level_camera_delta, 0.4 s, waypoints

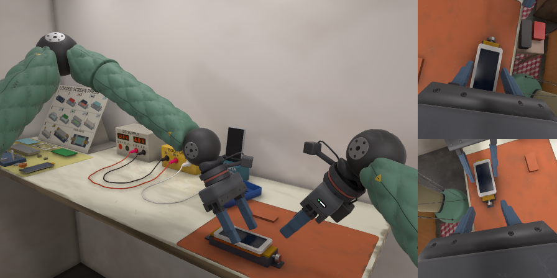R 170 331 598, -49 79 36, 59 0 81, 57. L 76 385 667, 45 83 -33, -59 0 -81, 63. Camera 1297, 0 25 97, 100 0 0

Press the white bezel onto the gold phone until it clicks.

R500500500500500500500 L501496500500500500483
